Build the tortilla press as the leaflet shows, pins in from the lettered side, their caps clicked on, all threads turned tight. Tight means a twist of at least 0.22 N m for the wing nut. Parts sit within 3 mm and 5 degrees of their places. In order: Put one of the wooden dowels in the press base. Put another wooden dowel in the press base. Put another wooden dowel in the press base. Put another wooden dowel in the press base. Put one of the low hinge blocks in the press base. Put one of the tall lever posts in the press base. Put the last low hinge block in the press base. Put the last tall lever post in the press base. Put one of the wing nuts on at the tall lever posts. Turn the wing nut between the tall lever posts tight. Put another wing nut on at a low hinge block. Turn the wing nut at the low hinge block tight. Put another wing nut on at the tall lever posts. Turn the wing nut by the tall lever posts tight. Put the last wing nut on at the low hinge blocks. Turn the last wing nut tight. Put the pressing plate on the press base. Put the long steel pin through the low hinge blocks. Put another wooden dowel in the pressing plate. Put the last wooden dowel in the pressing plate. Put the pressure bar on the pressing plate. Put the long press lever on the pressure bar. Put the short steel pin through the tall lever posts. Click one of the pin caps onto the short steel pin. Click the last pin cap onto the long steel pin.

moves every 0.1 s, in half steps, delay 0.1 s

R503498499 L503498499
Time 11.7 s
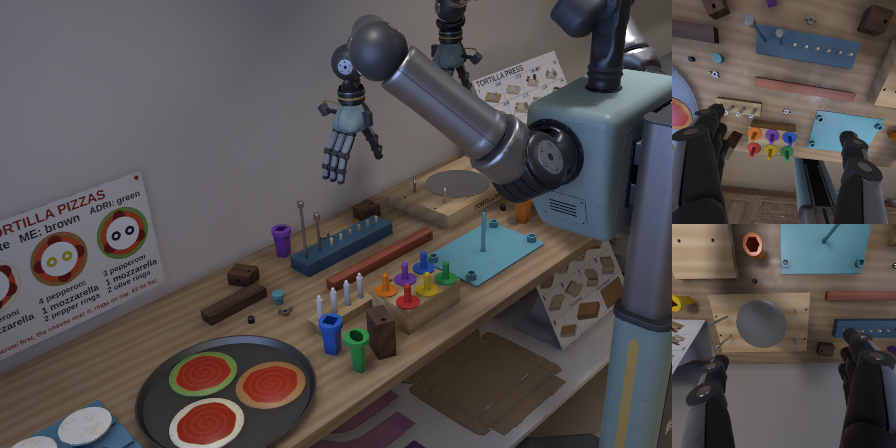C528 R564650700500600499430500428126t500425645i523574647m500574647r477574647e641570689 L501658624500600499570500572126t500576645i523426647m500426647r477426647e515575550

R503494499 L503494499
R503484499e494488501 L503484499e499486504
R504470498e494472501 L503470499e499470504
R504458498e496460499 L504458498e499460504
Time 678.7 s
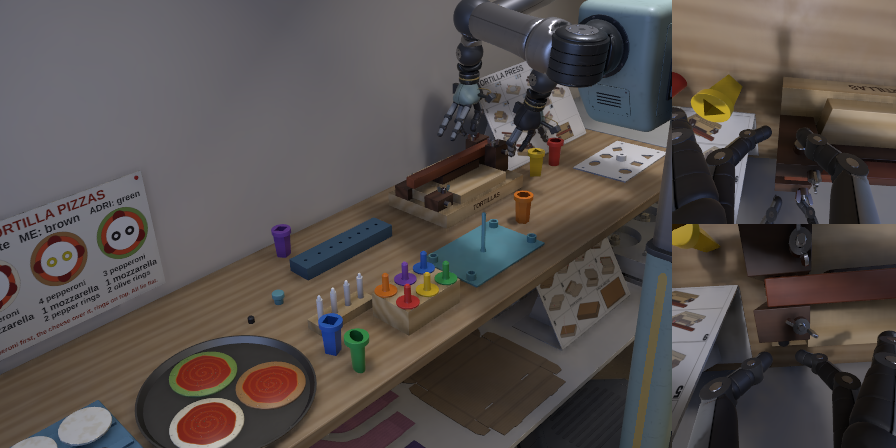C528 R586695759499600500425500433026t500477645i523601630m500521647r477603629e654591758 L618702733479595523425500433028t500524645i523397629m500478647r477398629e578595688

R502472497 L502478494
R501448496 L506456492e494470494
R501438496 L507438490e496458492
R502446494 L511430488e495452489
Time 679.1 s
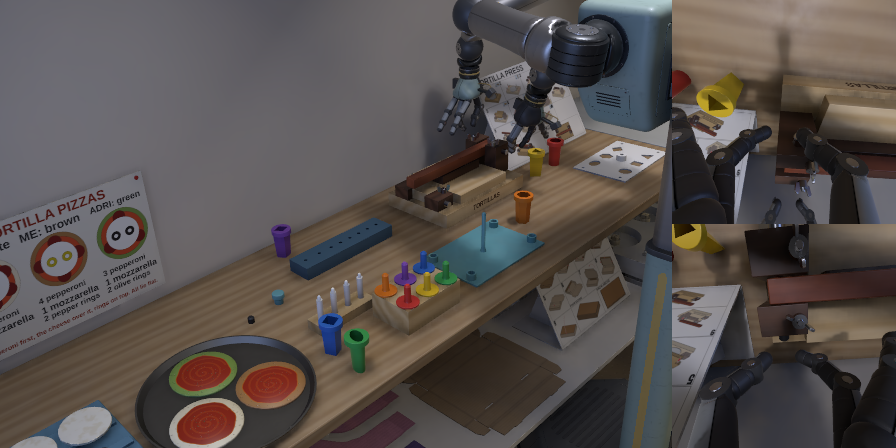C528 R586688759499600501426500433026t500477645i523602629m500521647r477603629e656586758 L619696733479595523425500433028t500524645i523397629m500478647r477398629e578589687

R501466498 L508434488e504444491
R501488498 L506448492e513442492
L505472496e511464495
L501490498
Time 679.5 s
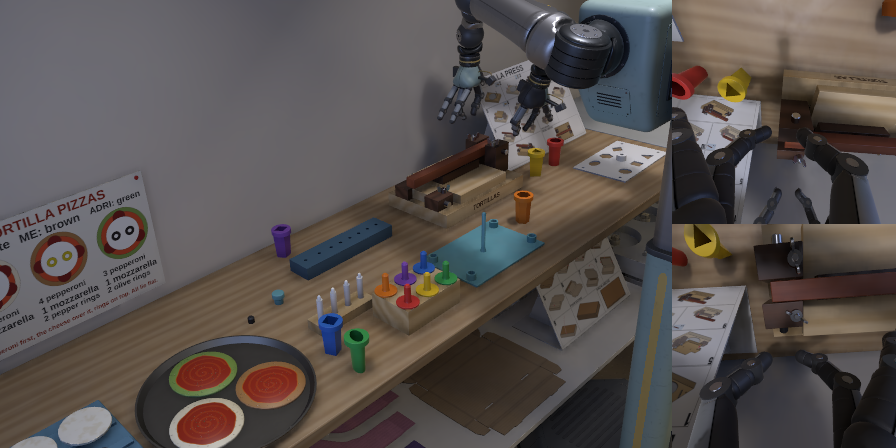C528 R586683759499600501426500433026t500477645i523603629m500521647r477603629e656583758 L620684731479595523425500433028t500524645i523397629m500478647r477398629e580578685

L499498497
hold
hold
B500505500
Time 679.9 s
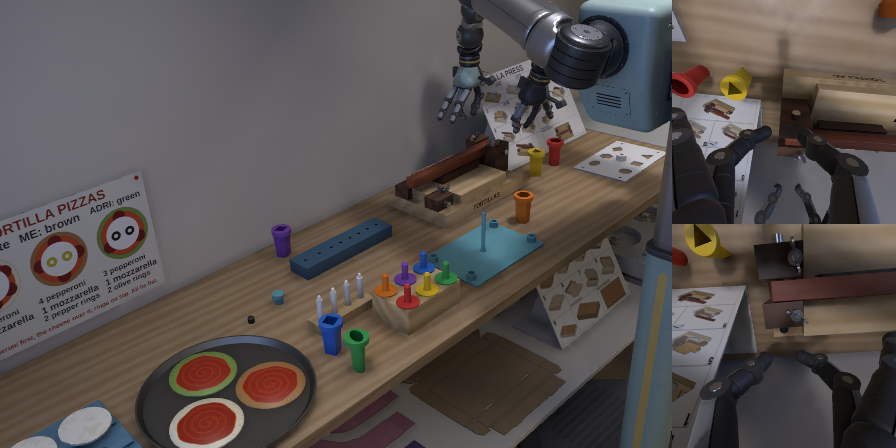C528 R586683759499600500426500433026t500477645i523603629m500521647r477603629e656583758 L620684731479595523425500433028t500524645i523397629m500478647r477398629e580578685

B500514500
B500525500
B500535500
B501543500
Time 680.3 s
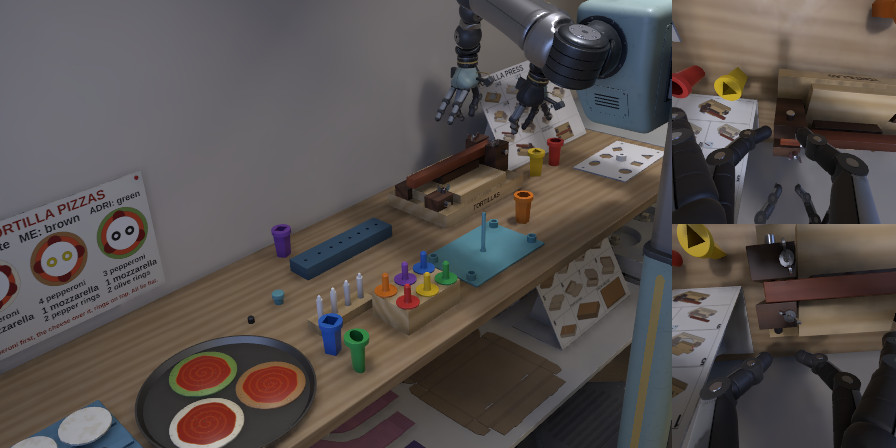C528 R581683755499600500425499433026t500477645i523603629m500521647r477603629e649583751 L615684727479595523425499433028t500524645i523397629m500478647r477398629e572578679

B501551500
B500558500
B500562499
B500565499
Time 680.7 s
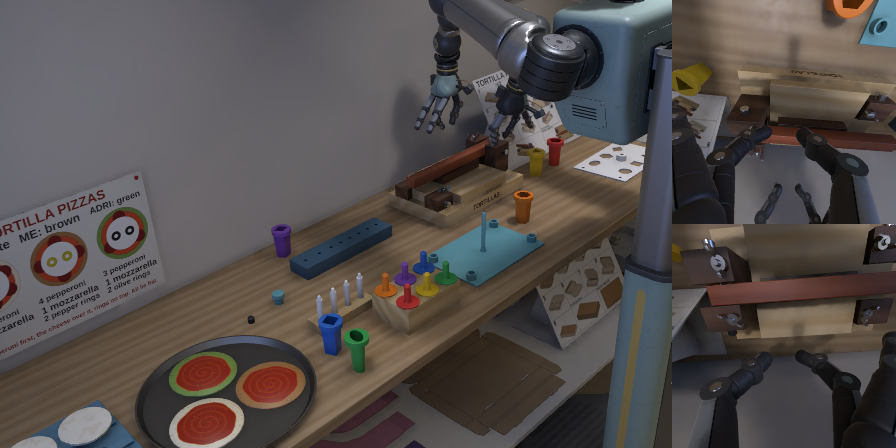C528 R561683737499600500425500433026t500477645i523603629m500521647r477603629e631583736 L594684709479595523425500433028t500524645i523397629m500478647r477398629e554578663

B501568500
B500568500
B500567500
B500564500
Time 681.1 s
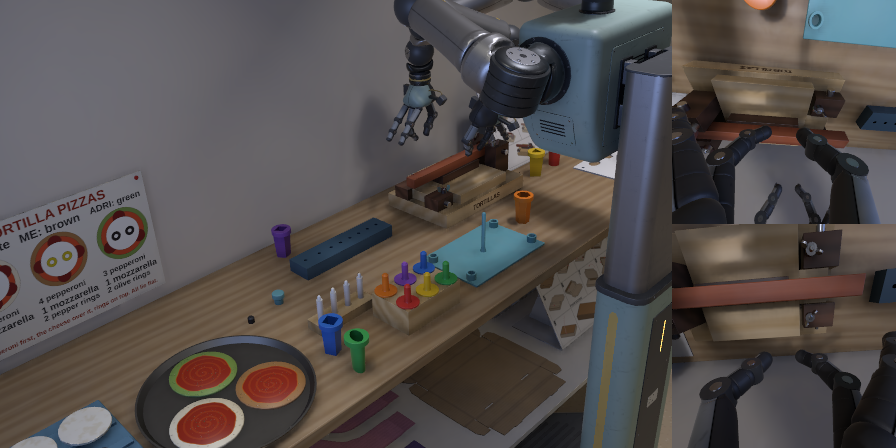C528 R541683720499600501425500433026t500477645i523603629m500521647r477603629e609583716 L575684692479595523425500434028t500524645i523397629m500478647r477398629e532578644

B501559500
B501553500
B500546500
B500539499
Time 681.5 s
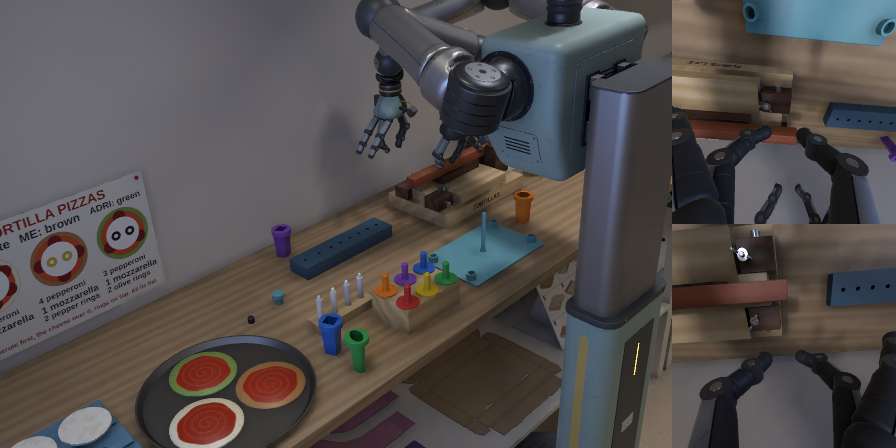C528 R522683703500600501425500433026t500477645i523603629m500521647r477603629e591583701 L556684675479595523425500433028t500524645i523397629m500478647r477398629e514578628

B500529499
B500519500
B500509501
hold
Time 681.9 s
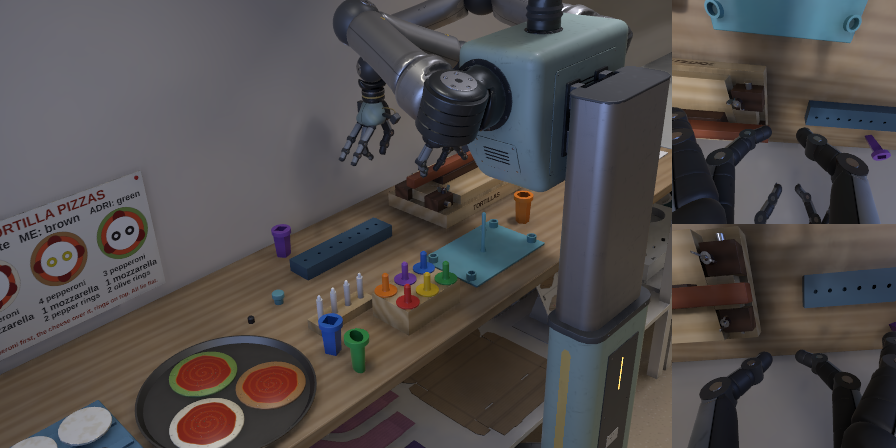C528 R513683695500600501425500433026t500477645i523603629m500521647r477603629e584583695 L547684667480595523425500434028t500524645i523397629m500478647r477398629e507578622

hold
hold
hold
hold
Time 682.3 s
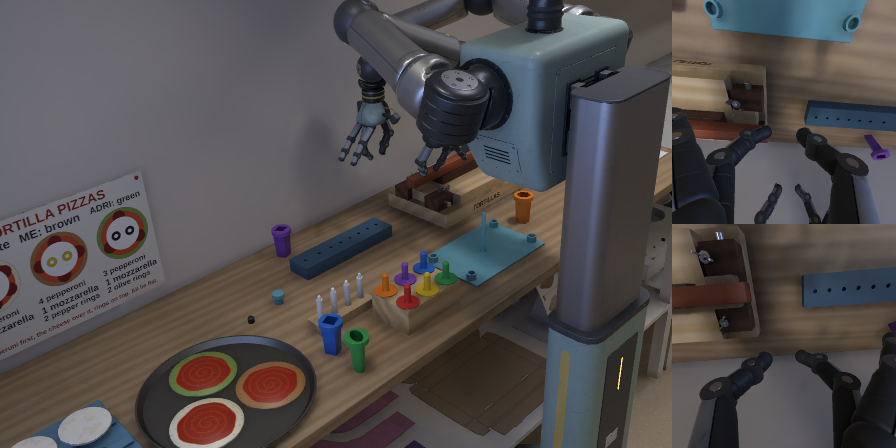C528 R514683696499600500425500433026t500477645i523603629m500521647r477603629e584583695 L548684668479595523425500434028t500524645i523397629m500478647r477398629e507578622

hold
hold
hold
hold
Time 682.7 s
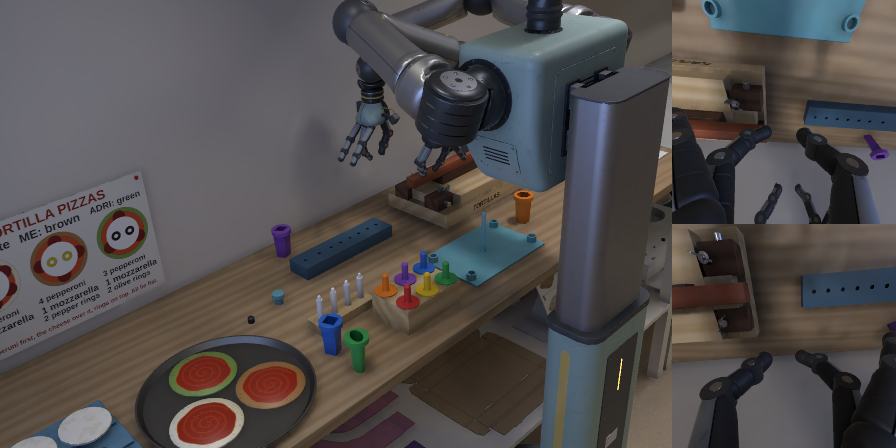C528 R514683696499600501425500433026t500477645i523603629m500521647r477603629e584583695 L547684668479595523425500434028t500524645i523397629m500478647r477398629e507578622

R516478501500498500500 L489482488t500502500m500498500
R534460506500492500500 L472470474500502500500
R561454517500484500500 L446480454498508499500
R584460523500476500500 L425498440495516497500
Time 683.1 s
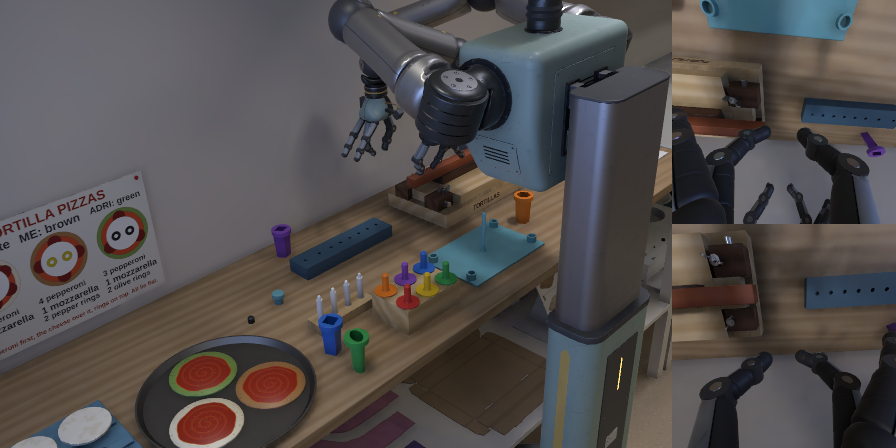C528 R519677697499600501428500430026t500477645i523603629m500521647r477603629e592579698 L543680664480595523424500435031t500525645i523397629m500477647r477398629e500575617

R595464528500472500500 L415510433494522494500e400502420
R601468530498470499500 L415518433494522494500e407502413
R601470530499470497500 L417518434495522497500
R601470530499472497500e586476512 L417518434494522498500
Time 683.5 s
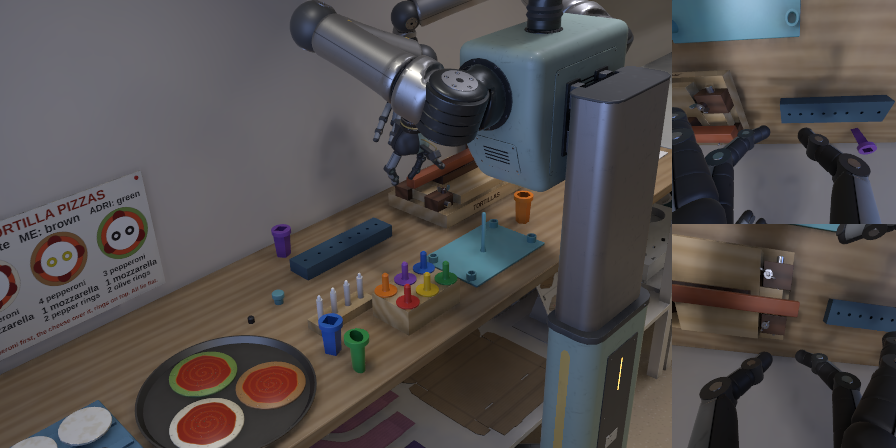C528 R539670704499600500445499417026t500477645i523603629m500521647r477603629e614573705 L525683651487597522415500447032t500525645i523397629m500476647r477398629e480576599

R601468530498472499500e592474507 L416520431492524497500
R602470528498470499500 L416522431493524496500
R601472530499470497500 L417524434495522497500
R600472531501472498500 L417524434494522498500
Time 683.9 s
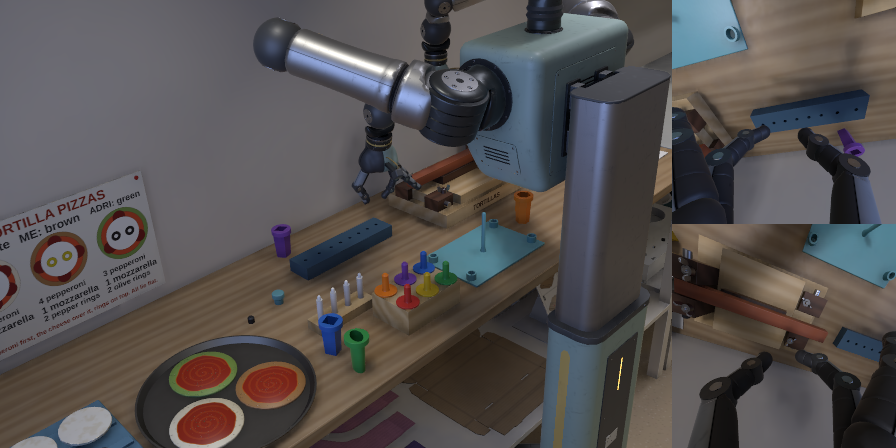C528 R564663712499600500467499405026t500477645i523603629m500521647r477603629e636569706 L505688635494598519406501465032t500525645i523397629m500476647r477398629e465580575

R598472530501472498500 L417522437491522499500
R595470528499474497500 L417522437491524499500e473540400
R581472523498484499500 L416524436494524498500e477556391
R558476515 L415526433493522500500e487544405
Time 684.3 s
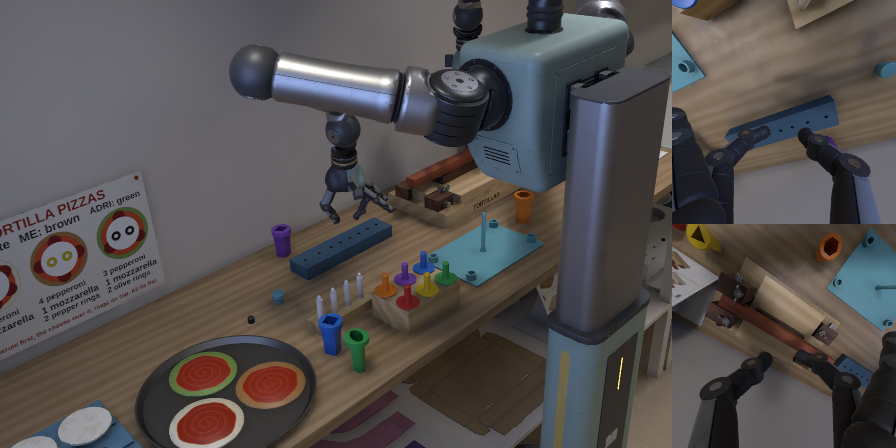C528 R584657719499600500485499401026t500477645i523603629m500521647r477603629e655570703 L487694621499599514402501482032t500525645i523397629m500476647r477398629e459588551

R530484506501498498500 L417526434493522500500e497532423
L417526437493524500500e500532428
L417528437493524500500
L417528437492524502500
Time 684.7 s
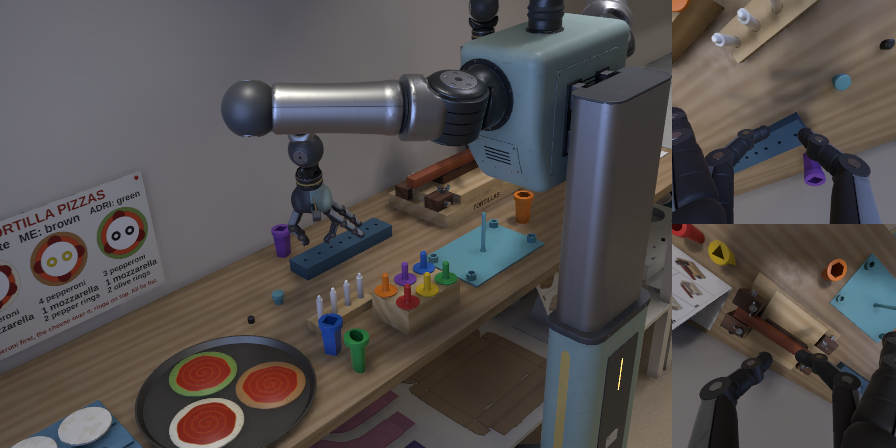C528 R588655720500600500486500401026t500477645i523603629m500521647r477603629e658570702 L471699609502600510400502496032t500525645i523397629m500476647r477398629e459595534

L420528436492522502500e505524457
L423528436492522502500e505522472
L422532437493524503500
L421536439493522503500
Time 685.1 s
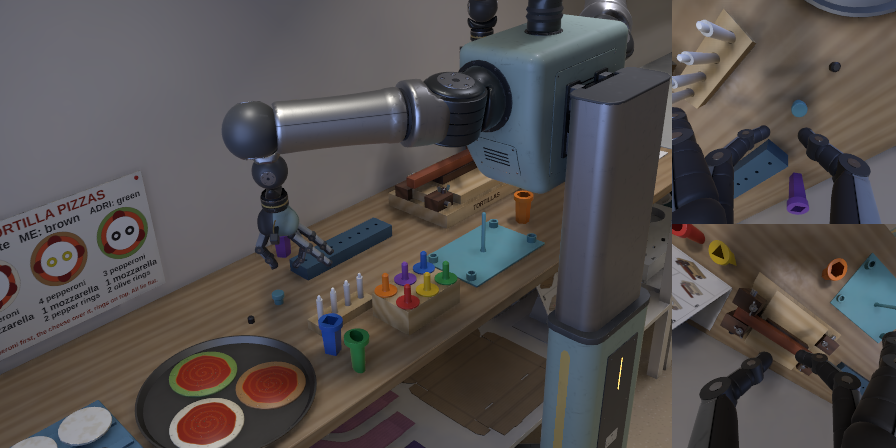C528 R588655720500600500485500401026t500477645i523603629m500521647r477603629e658570702 L453705595503600504401502514032t500525645i523397629m500476647r477398629e460599527

L427546441493516503500e501528496
L437552450496512502500e499528502
L460550466
L484540484
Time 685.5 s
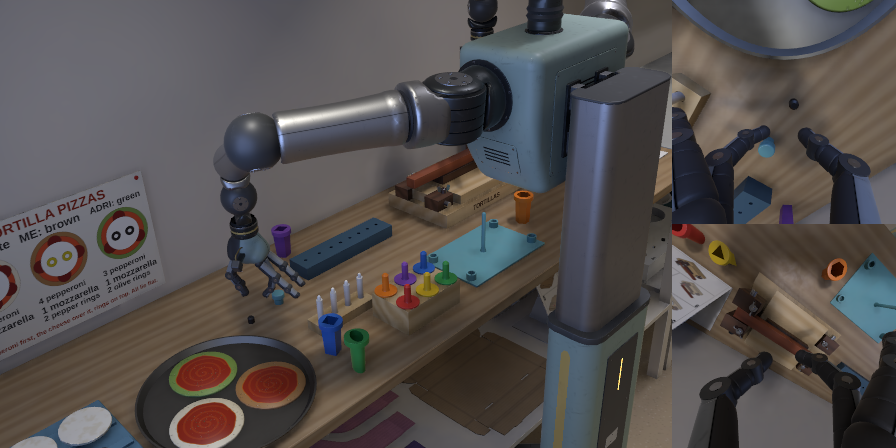C528 R587655720500600500485500401026t500477645i523603629m500521647r477603629e658570702 L438716583502600500403502525032t500525645i523397629m500476647r477398629e460604526

L499526494
L502510501
L502502501
hold
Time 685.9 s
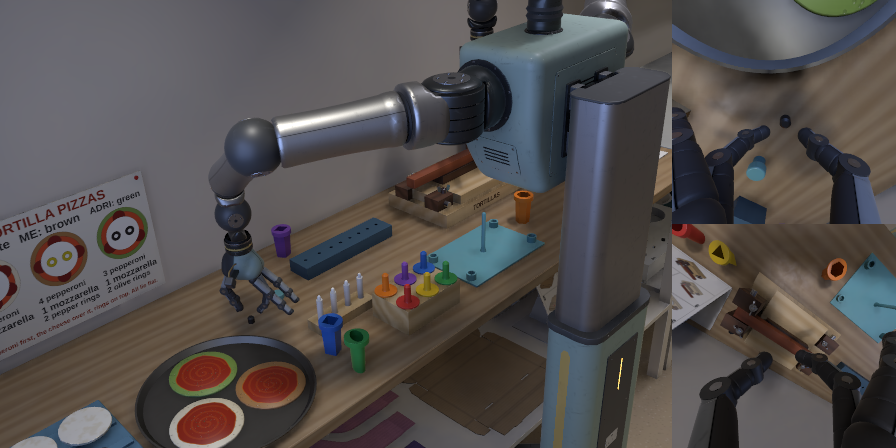C528 R588655720500600500485500401026t500477645i523603629m500521647r477603629e658570702 L436721583502600500403502525032t500525645i523397629m500476647r477398629e460606527

hold
hold
L501508498
L501516498
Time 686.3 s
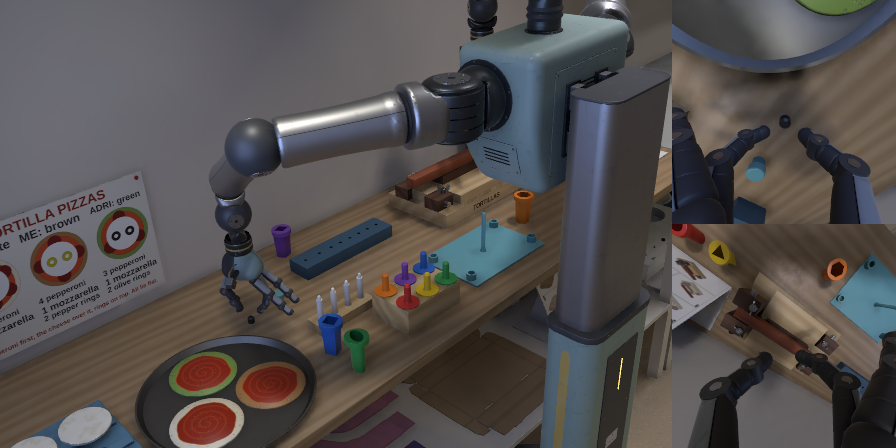C528 R588655720500600500485500401026t500477645i523603629m500521647r477603629e658570702 L436722582502600500403502525032t500525645i523397629m500476647r477398629e460606528

L501518498
L500514500
L500512500
L503512499
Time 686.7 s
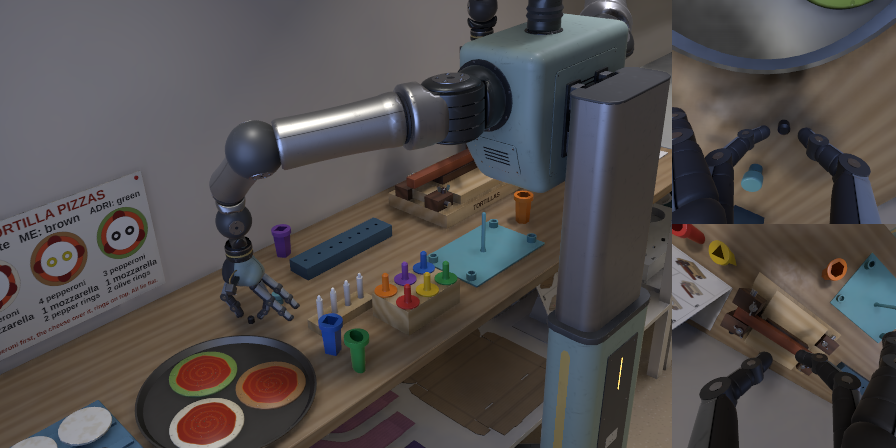C528 R588655720500600500485500401026t500477645i523603629m500521647r477603629e658570702 L436726583502600500403502525032t500525645i523397629m500476647r477398629e460608529

L504510498
L503508499
L501506498
L501504498
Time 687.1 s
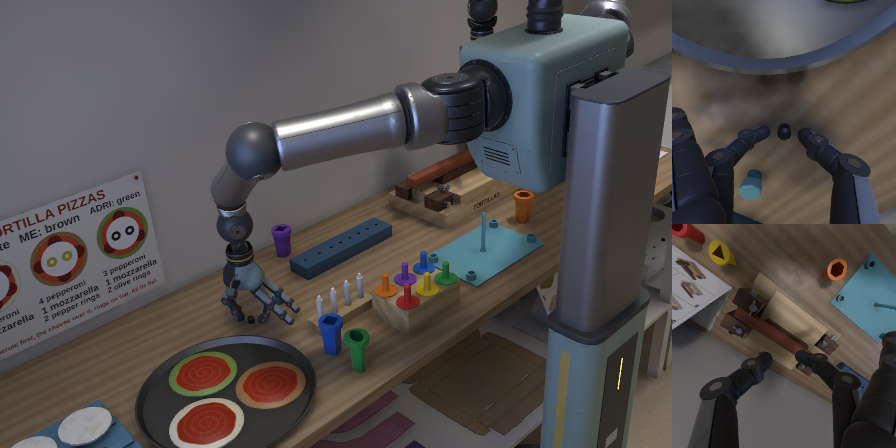C528 R588655720500600500485500401026t500477645i523603629m500521647r477603629e658570702 L436728583502600500403502525031t500525645i523397629m500476647r477398629e460608530

L503506499
Lt500501500
L501506498498502499500
hold
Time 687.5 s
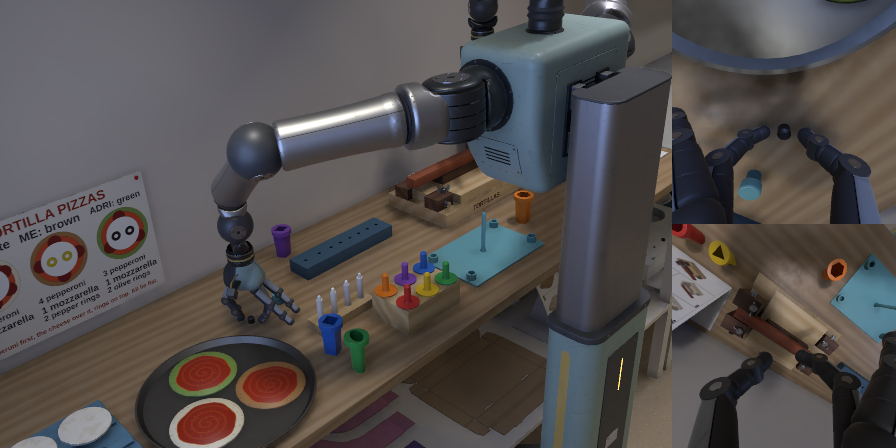C528 R588655720500600500485500401026t500477645i523603629m500521647r477603629e658570702 L436728583501600499403502525032t500525644i523397629m500476647r477398629e460609530

hold
hold
L502502497t500502501
L502500497
hold
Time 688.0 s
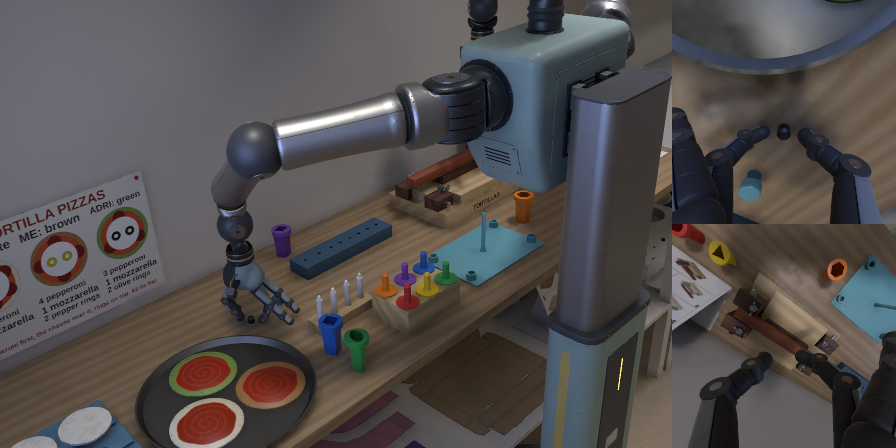C528 R588655720500600500485500401026t500477645i523603629m500521647r477603629e658570702 L436728583502600499403502525032t500525645i523397629m500476647r477398629e460609530

hold
Lt500498501m500504500
Lt500496500m500505500
Lt500495500m500505500
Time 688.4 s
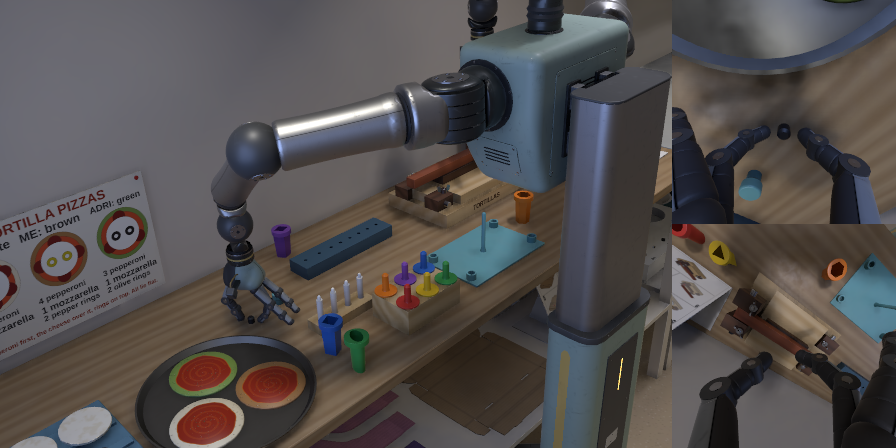C528 R588655720500600500485500401026t500477645i523603629m500521647r477603629e658570702 L436728583501600499403502525028t500524645i523397629m500479647r477398629e460609530

Lt500494500m500505500
Lm500505500
Lt500495500m500505500
Lt500494500m500506500
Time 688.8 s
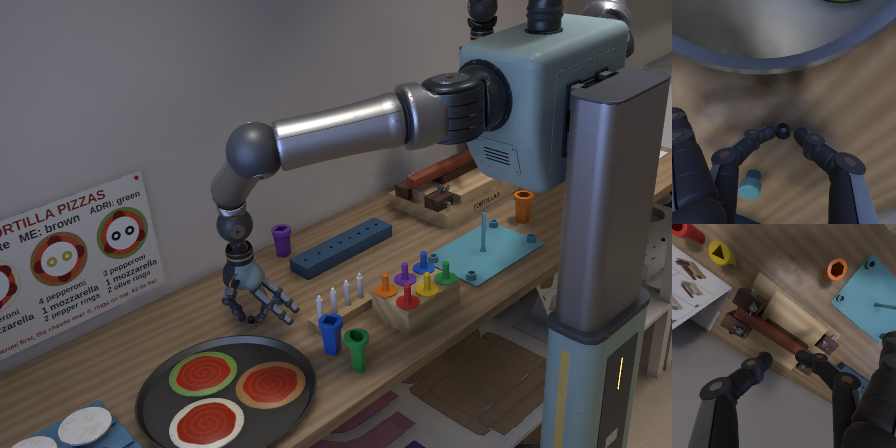C528 R588655720500600500485500401026t500477645i523603629m500521647r477603629e658570702 L436728583501600500403501525018t500520645i523397629m500484647r477398629e460608530

Lt500494500m500506500
Lt500494500m500506500
Lt500497499m500504498
Lt500494497i500502502m500509495r500503503
Lt500491496i500506505m500513494r500506505
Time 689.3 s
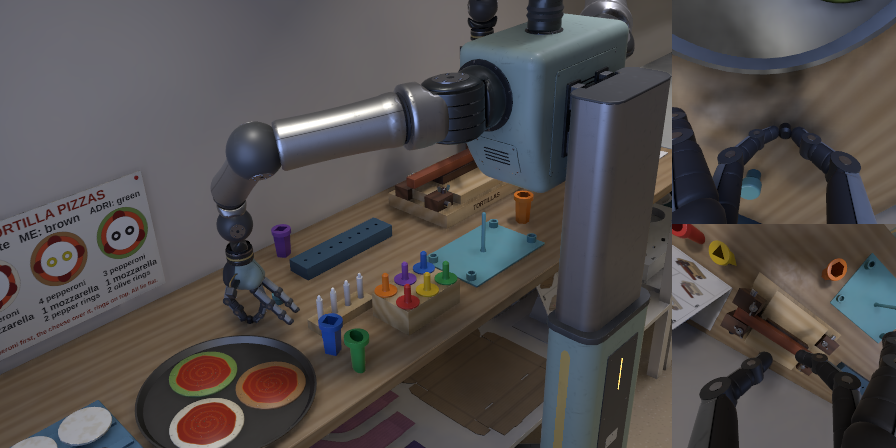C528 R588655720500600500485500401026t500477645i523603629m500521647r477603629e658570702 L436728583501600500403501525013t500518646i523397629m500487647r477398629e460608530

Li500508506r500506505
Li500507505r500506505
L503498495t500491497i500506505m500513495r500506505
L503492495i500507504r500507505
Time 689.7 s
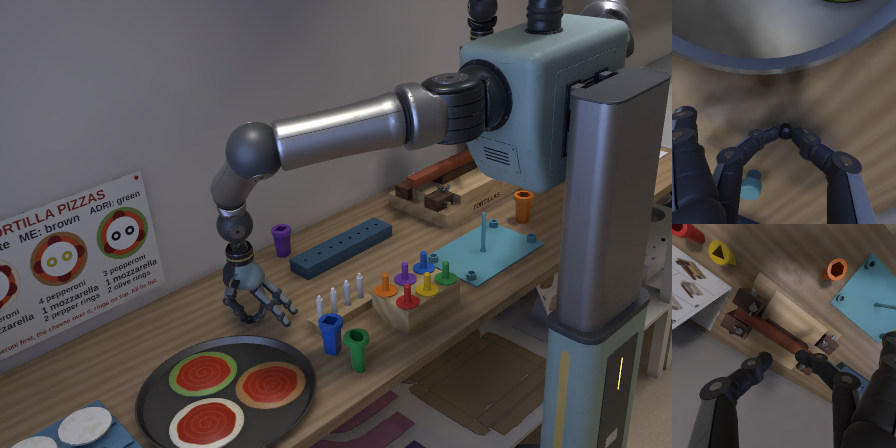C528 R588655720500600500485500401026t500477645i523603629m500521647r477603629e658570702 L436728583502600499403502525011t500517645i523406636m500488646r477404635e460608530

L501484498i500507504r500507505
L502478501i500504503
L503476499r500504503
L503478499
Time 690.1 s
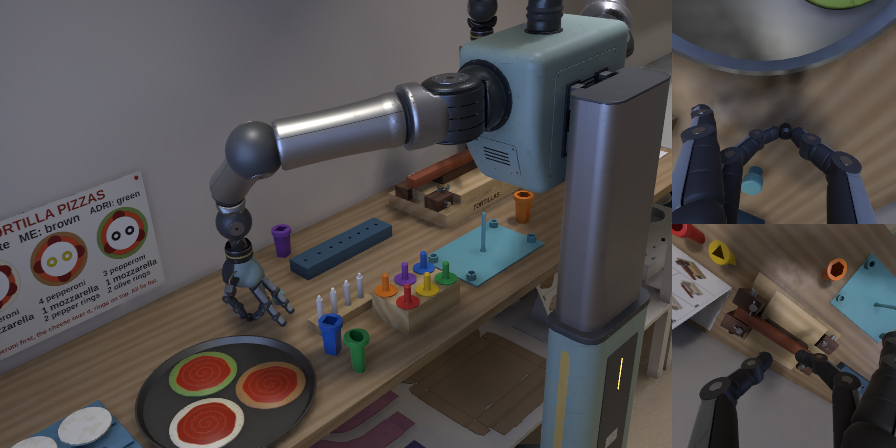C528 R588655720500600500485500401026t500477645i523603629m500521647r477603629e658570702 L436725582502600499403502525011t500516645i523414642m500488646r477411640e460607528

L503482499r500501500
L501486498r500499499
L501492498
hold
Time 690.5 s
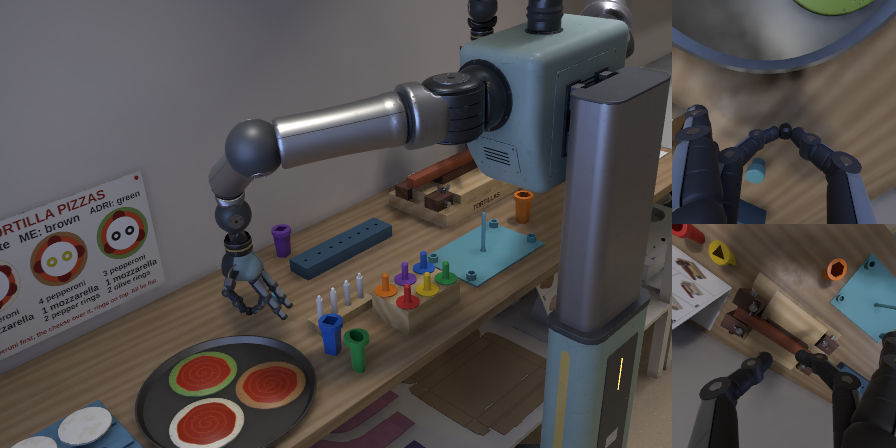C528 R588655720500600500485500401026t500477645i523603629m500521647r477603629e658570702 L436722582502600499403502525011t500516645i523411640m500488646r477416643e460606527

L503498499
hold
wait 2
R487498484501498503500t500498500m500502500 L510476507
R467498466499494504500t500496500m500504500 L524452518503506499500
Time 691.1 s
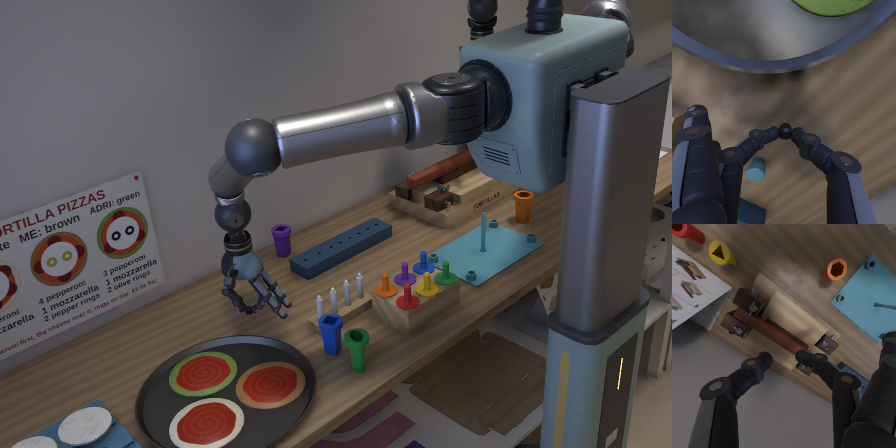C528 R585655718499600500487500401027t500477645i523603629m500522647r477603629e658570702 L437718584502600500403502526011t500516645i523411640m500488646r477416643e460605527

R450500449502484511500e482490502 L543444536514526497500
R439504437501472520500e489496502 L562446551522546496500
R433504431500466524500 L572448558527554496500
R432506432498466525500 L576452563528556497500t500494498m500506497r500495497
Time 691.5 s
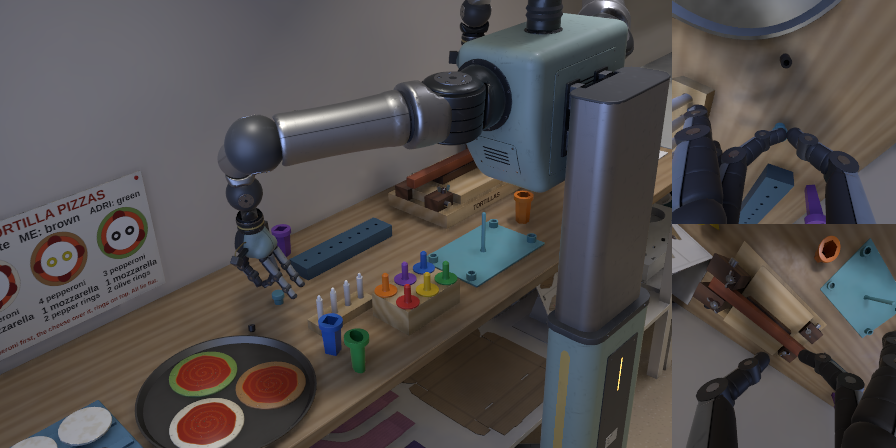C528 R573656706487599500504500400033t500474645i523603629m500525647r477603629e655569703 L449708593506599512415499552000t500511643i523411640m500497643r477416643e462602521

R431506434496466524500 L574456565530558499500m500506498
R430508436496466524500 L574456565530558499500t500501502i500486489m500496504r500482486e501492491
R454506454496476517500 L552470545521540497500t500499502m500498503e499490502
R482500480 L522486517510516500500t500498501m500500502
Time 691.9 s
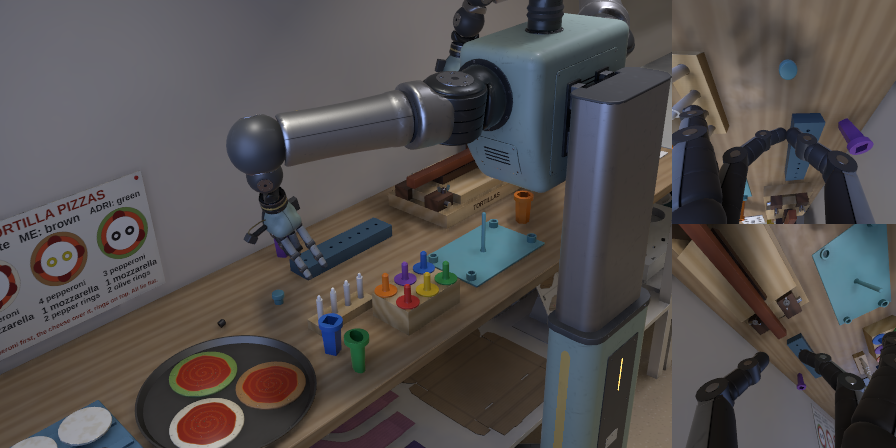C528 R559657693473596493526500403033t500474645i523603629m500525647r477603629e651572705 L463700606515595528440486579000t500511645i523402633m500494646r477405636e463600519

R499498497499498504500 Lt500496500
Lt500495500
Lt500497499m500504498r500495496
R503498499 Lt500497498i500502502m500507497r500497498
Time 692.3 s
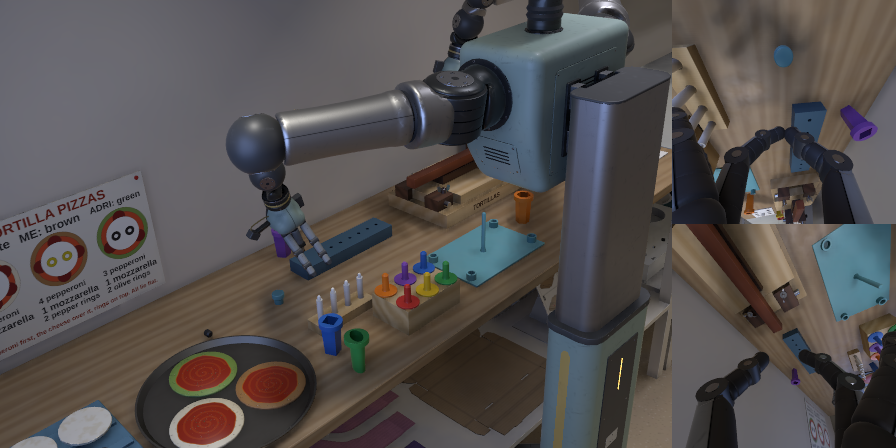C528 R559657693472596492527500404033t500474645i523603629m500525647r477603629e652572705 L463700606515595529441485579000t500509645i523397629m500494647r477402633e463600518

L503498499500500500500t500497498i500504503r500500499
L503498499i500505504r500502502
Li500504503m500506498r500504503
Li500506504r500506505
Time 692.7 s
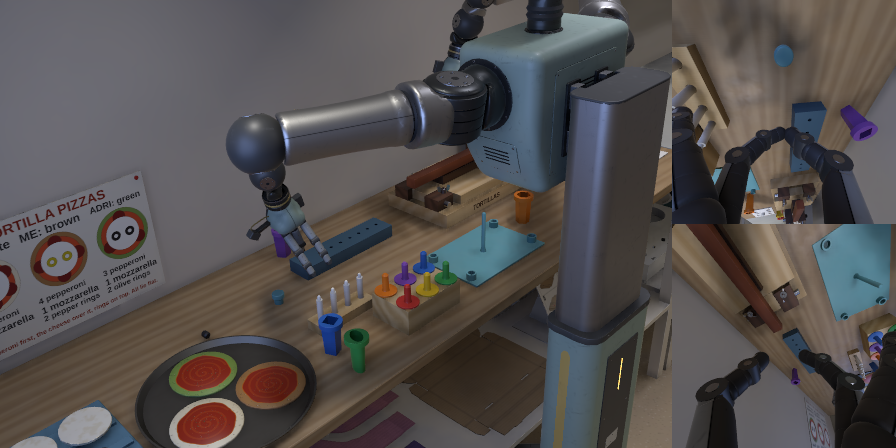C528 R558657693472596492527500404033t500474645i523603629m500525647r477603629e652572705 L463700607515595529441485579000t500509645i523402633m500495647r477402633e463600518

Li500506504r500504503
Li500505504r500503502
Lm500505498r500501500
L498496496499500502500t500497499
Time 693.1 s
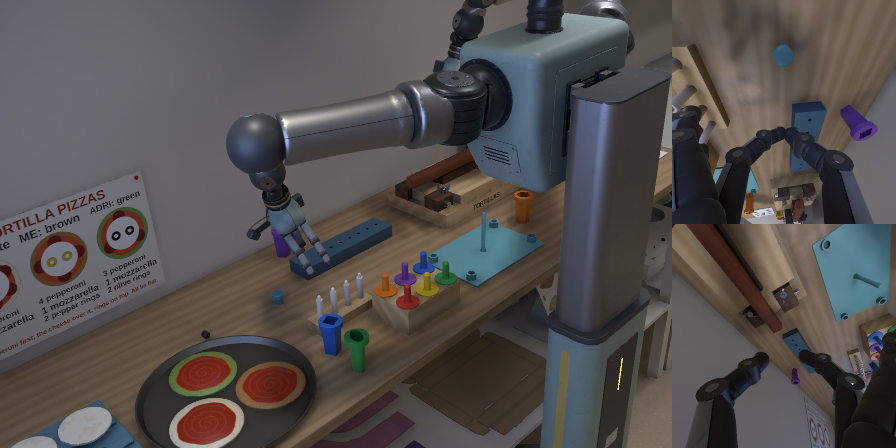C528 R559657693472596492527500404033t500474645i523603629m500525647r477603629e652572705 L464699607515595529441485579000t500509645i523408637m500495647r477407637e463600518

L486486488495500504500t500503500i500498498m500498499r500497498
L469482479490498508500t500511500i500492494m500488500r500493495
L445492463483496515500t500515500i500489492m500482500r500491493
L427506451477494520500t500513500m500484500
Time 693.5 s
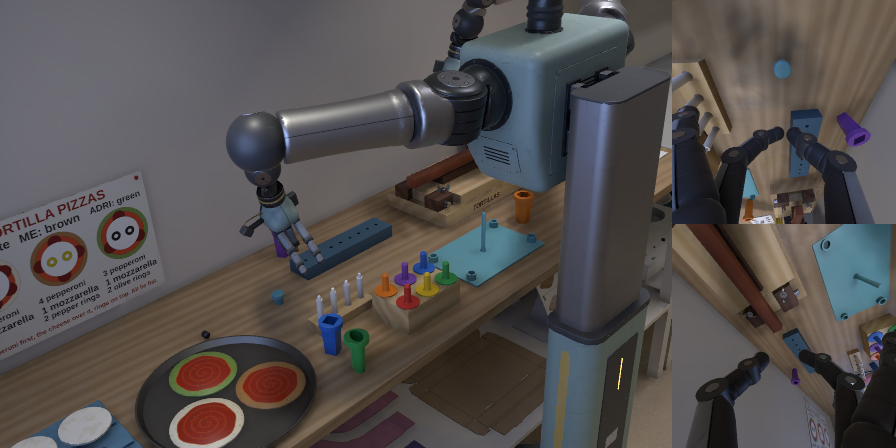C528 R559657693472596492527500404033t500474645i523603629m500525647r477603629e652572705 L456697602509597522441487580013t500517645i523401632m500486647r477401632e463599518

L419516445473494523500m500490500
L419522445471494521500t500503500i500498498m500496500e488490543
L417524444470494523500t500501500
L418524447470494523500
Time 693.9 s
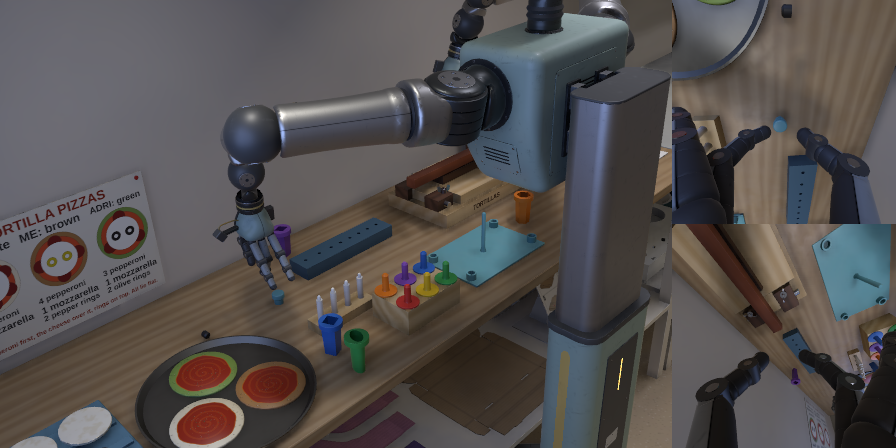C528 R559657693472596492527500404033t500474645i523603629m500525647r477603629e652572705 L437702590492600501439494579030t500524645i523399631m500477646r477398629e461598525

L425528450471494521500
L435530456475494519500
L456528468485496512500
L480522484e497520512
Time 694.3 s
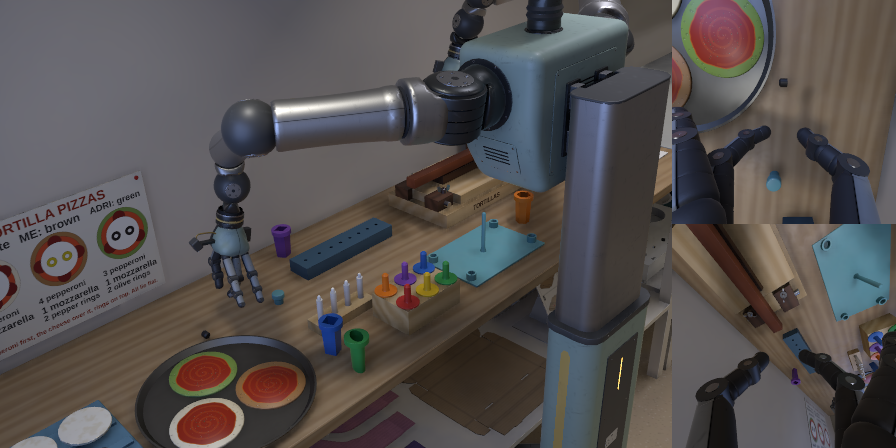C528 R558657693472596492527500404033t500474645i523603629m500525647r477603629e652572705 L423709580481597484436500577030t500524645i523399631m500477646r477398629e459600533

L493514493e498516503
L501508496e501510503
hold
hold
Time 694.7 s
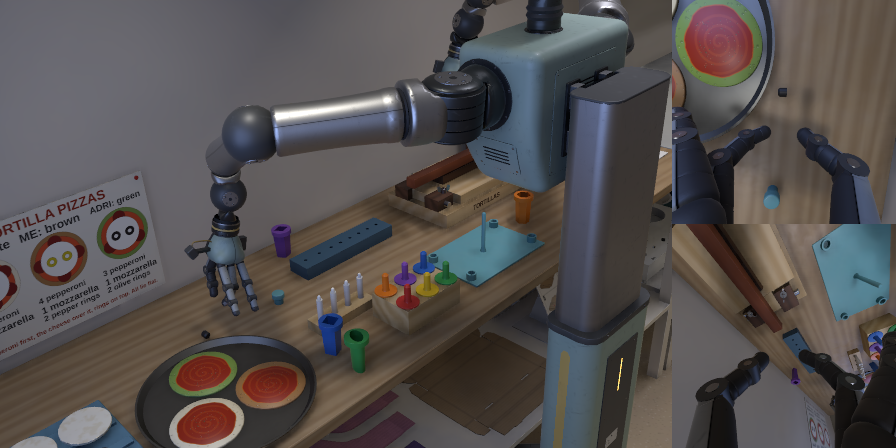C528 R559657693472596492527500404033t500474645i523603629m500525647r477603629e652572705 L422711579480597484436500577030t500524645i523399631m500477646r477398629e459602533

hold
L503498499
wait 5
L504498501
hold
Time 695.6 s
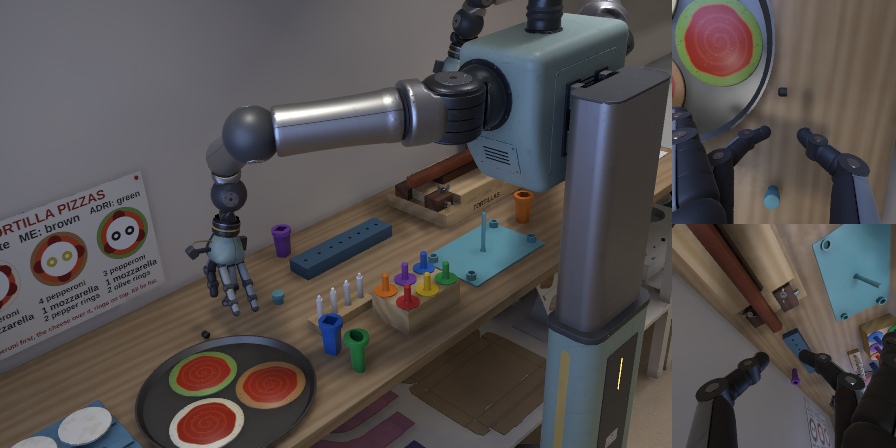C528 R559657693472596492527500404033t500474645i523603629m500525647r477603629e652572705 L422711580480597484436500577030t500524645i523399631m500477646r477398629e459602533

hold
R499502497m500499500 L503494499
R491514489500494500500t500504500m500496500 L506472502500494500500
R479528481501486498500t500505500m500495500 L510446507502488497500
